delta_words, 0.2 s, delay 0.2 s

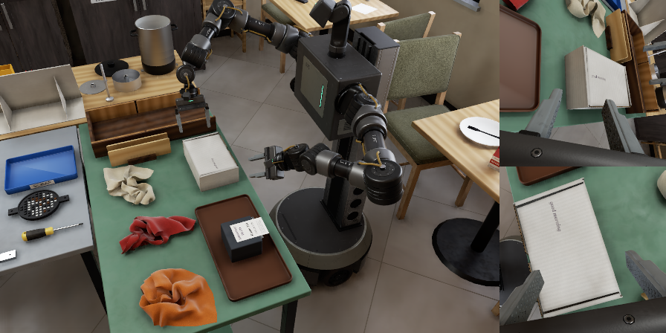R -218 1015 1373, 14 90 -42, -96 1 -29, 101. L 12 1024 1140, -77 53 36, -5 -61 79, 50. Base. Camera 1202, 0 67 75, 100 0 0

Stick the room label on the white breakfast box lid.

R right 3 up 2 away 2 tipnear 1 ccw 5 L right 25 down 5 near 52 tipaway 14 ccw 12 tipright 1 close 3 B500500500
